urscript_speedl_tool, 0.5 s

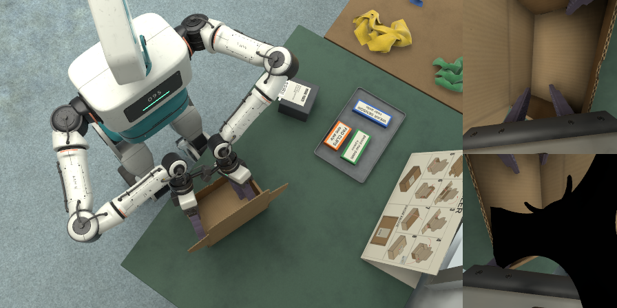R -121 1482 270, 23 80 -55, 25 -60 -76, 93. L 37 1510 367, 34 84 -42, -64 54 55, 50. Base. Camera 2346, -1 94 33, 100 1 0

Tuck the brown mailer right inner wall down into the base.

speedl(in_tool([0.011, 0.027, -0.026, 0.02, 0.11, 0.02]), a=5) # right
rq_move(61) # right
speedl(in_tool([-0.051, -0.045, -0.051, 0.00, 0.00, 0.00]), a=5) # left
rq_move(73) # left
set_base([0.000, -0.001, -0.002])
